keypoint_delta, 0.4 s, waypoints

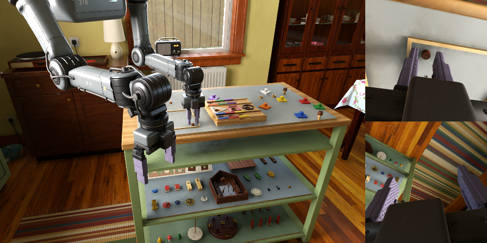R -70 396 518, 0 100 0, -60 0 -80, 94. L 41 506 997, 0 100 0, -98 0 -19, 26. Base. Camera 542, 0 45 89, 100 1 0

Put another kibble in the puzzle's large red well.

R500500500 L500505500500500499500500499 B500500500
